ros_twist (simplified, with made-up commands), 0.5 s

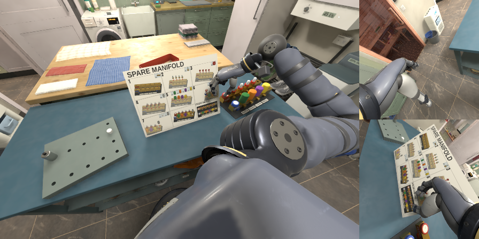R 269 -484 168, 0 0 -100, 88 47 0, 28, tips 15 26 124, 23 69 125, 7 69 125, -10 40 66, -21 39 59. L 297 558 239, 0 0 -100, -88 -48 0, 96, tips 15 12 123, 21 -106 124, 4 -106 125, -12 -107 122, -28 -104 102. Base. Head -45 52. Camera 103 -53 525, 43 -43 -79, -71 -70 0

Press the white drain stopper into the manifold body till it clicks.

right_twist: {linear: {x: 0.121, y: 0.210, z: 0.025}, angular: {x: -0.01, y: 0.01, z: 0.13}}
right_gripper: {position: 0.033}
right_thumb: {thumb_x: 0.000, thumb_y: 0.001, thumb_z: 0.002}
right_index: {index_x: 0.000, index_y: 0.000, index_z: 0.000}
right_middle: {middle_x: 0.000, middle_y: 0.000, middle_z: 0.000}
right_ring: {ring_x: 0.000, ring_y: 0.000, ring_z: -0.002}
right_little: {little_x: 0.000, little_y: 0.000, little_z: 0.000}
left_twist: {linear: {x: 0.000, y: 0.000, z: 0.000}, angular: {x: 0.00, y: 0.00, z: 0.00}}
left_gripper: {position: 0.096}
left_thumb: {thumb_x: 0.000, thumb_y: 0.000, thumb_z: 0.000}
left_index: {index_x: 0.000, index_y: 0.000, index_z: 0.000}
left_middle: {middle_x: 0.000, middle_y: 0.000, middle_z: 0.000}
left_ring: {ring_x: 0.000, ring_y: 0.000, ring_z: 0.000}
left_little: {little_x: 0.000, little_y: 0.000, little_z: 0.000}
cmd_vel: {linear: {x: 0.000, y: 0.000}, angular: {z: 0.000}}
head: {pan: 0.00, tilt: 0.00}
